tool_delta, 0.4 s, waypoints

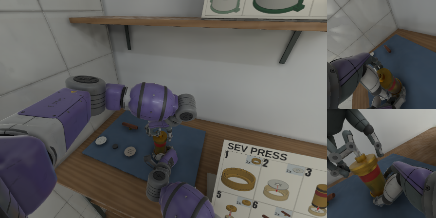R -12 546 400, -41 56 72, 87 -1 49, 40, tips 15 9 124, 15 84 125, 7 45 62, -10 43 55. L -16 449 407, 1 100 0, 91 -1 -42, 74, tips 15 -2 125, 24 -91 125, 6 -92 126, -10 -41 66. Base. Camera 574, 0 59 80, 100 0 0

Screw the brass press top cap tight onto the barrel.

R499500501500500500485t501528495i502474496m500499501r500500500 L500500500501500486499t500500500m500500500r500500500
